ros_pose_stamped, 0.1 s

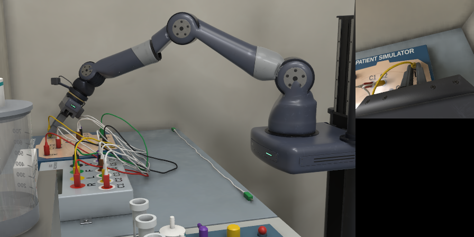R 785 -246 925, 62 5 -78, 9 -100 0, 11. Base. Camera 718 1205 1237, -23 -95 -20, -97 24 -2
pose: {position: {x: 0.7846, y: -0.2460, z: 0.9252}, orientation: {x: -0.944, y: -0.041, z: -0.329, w: 0.012}}
gripper: {position: 0.0108}
base: {forward: 0.0000, left: 0.0000, turn_left: 0.000}

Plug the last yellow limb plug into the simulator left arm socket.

pose: {position: {x: 0.7831, y: -0.2454, z: 0.9099}, orientation: {x: -0.945, y: -0.041, z: -0.323, w: 0.013}}
gripper: {position: 0.0000}
base: {forward: 0.0000, left: -0.0001, turn_left: 0.000}
